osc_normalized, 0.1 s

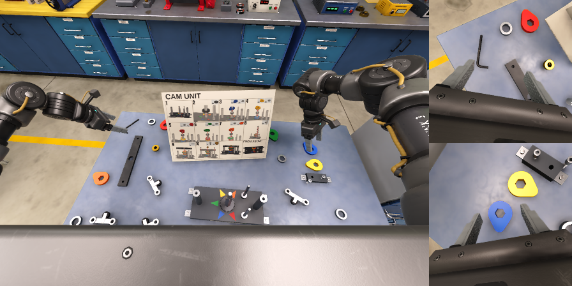R 515 -441 905, -36 -34 -87, -69 73 0, 74. L 581 424 959, 37 -36 -86, -69 -72 0, 95. Base. Head 0 57. Camera 120 0 1523, 54 0 -84, 0 -100 0

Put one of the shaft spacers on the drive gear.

[0.000, 0.000, 0.000, 0.000, 0.000, 0.000, -0.34, 0.110, -0.106, -0.038, 0.003, 0.004, 0.000, -0.01, 0.000, 0.000, 0.000, 0.000, 0.000]
